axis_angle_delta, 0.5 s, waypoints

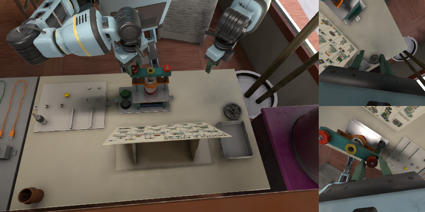R 422 -116 253, 0 0 -100, 46 -89 0, 39. L 509 184 252, 0 0 -100, -40 92 0, 44. Base. Camera 883 -199 866, -40 18 -90, 33 94 4

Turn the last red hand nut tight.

right position: -0.1 0.0 0.0; rotation: -0.01 0.01 1.00 6.6; gripper: 0.0
left position: 0.0 0.0 0.1
base: 0.0 0.0 0.0
